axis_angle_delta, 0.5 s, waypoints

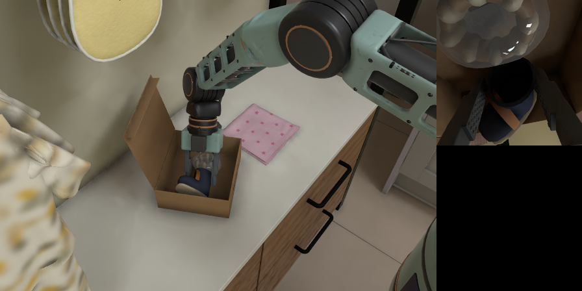R 470 -412 32, 15 51 -85, -93 36 5, 49. Camera 530 159 819, -12 -65 -75, -98 19 -1

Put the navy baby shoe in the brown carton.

position: 0.0 0.0 -1.4; gripper: 4.0
